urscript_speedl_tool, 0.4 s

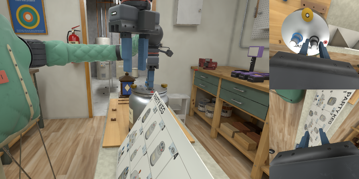R 1 45 363, -1 100 0, 76 0 65, 34. L 72 161 663, 0 100 0, 4 0 -100, 34. Base. Camera 1189, 0 27 96, 100 -1 0

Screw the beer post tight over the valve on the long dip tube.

speedl(in_tool([0.000, 0.000, 0.000, 0.00, 0.00, 0.00]), a=5) # right
rq_move(176) # right
speedl(in_tool([0.000, 0.001, 0.002, 0.00, 0.00, -2.09]), a=5) # left
rq_move(177) # left
set_base([0.000, 0.000, 0.000])
